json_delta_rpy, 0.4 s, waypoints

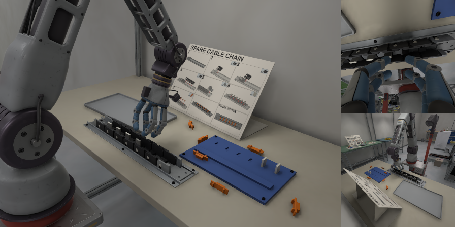R 646 27 924, -38 3 -92, -14 -99 3, 31, tips 18 -23 147, 18 23 147, -18 23 146, -18 -24 146. Base. Camera 154 -574 1341, 64 64 -42, 71 -70 3

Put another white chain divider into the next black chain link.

{"arm": {"position": {"x": 63.9, "y": -90.4, "z": 1.0}, "rotation": {"roll": -0.3, "pitch": -4.5, "yaw": -26.0}, "grip": 0.25, "thumb": {"thumb_x": 0.0, "thumb_y": -0.4, "thumb_z": 0.0}, "index": {"index_x": 0.0, "index_y": -0.1, "index_z": 0.2}, "middle": {"middle_x": 0.0, "middle_y": -0.4, "middle_z": -0.1}, "ring": {"ring_x": 0.0, "ring_y": -0.6, "ring_z": 0.0}}, "base": {"forward": -0.1, "left": 0.2, "turn_left": 0.0}}
